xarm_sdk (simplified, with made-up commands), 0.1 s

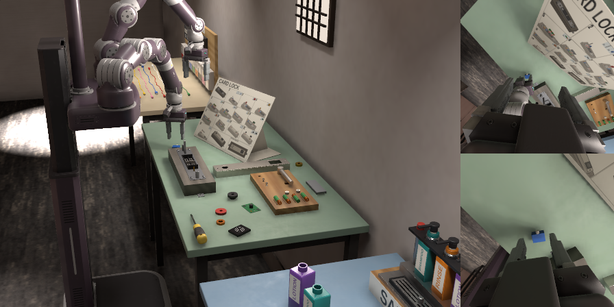R 325 239 61, 1 0 -100, 93 -37 1, 50. L 433 289 314, -1 -1 -100, 73 -68 0, 94. Base. Camera -20 -2121 938, 23 90 -38, 97 -24 0
right.set_servo_cartesian([325.1, 239.1, 61.2, 179.7, -0.3, 68.5])
right.set_gripper_position(450)
left.set_servo_cartesian([433.0, 289.2, 314.1, -180.0, 0.6, 47.2])
left.set_gripper_position(850)
base.move(0.0, 0.0, 0.0)

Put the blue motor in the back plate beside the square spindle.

right.set_servo_cartesian([323.6, 234.5, 55.2, 179.7, -0.4, 68.4])
left.set_servo_cartesian([433.2, 289.5, 314.0, -180.0, 0.7, 47.2])
